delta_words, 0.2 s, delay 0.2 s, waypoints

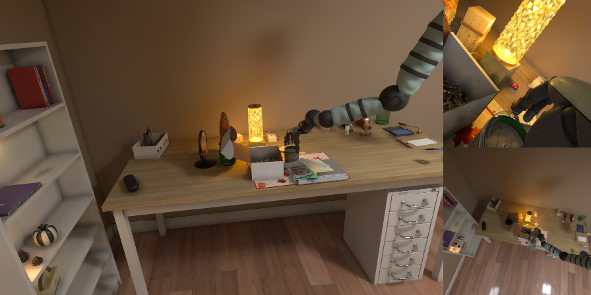R 309 591 1345, -5 99 14, -35 -15 92, 77, tips 15 1 126, 25 92 126, 5 93 125, -15 90 122, -37 89 109. Base. Camera 1439, -4 38 92, 100 9 0

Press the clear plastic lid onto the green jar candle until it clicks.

R left 2 down 1 away 5 tipnear 2 close 14t501517502i499490501m500492500r500500500l500501499 B500500500
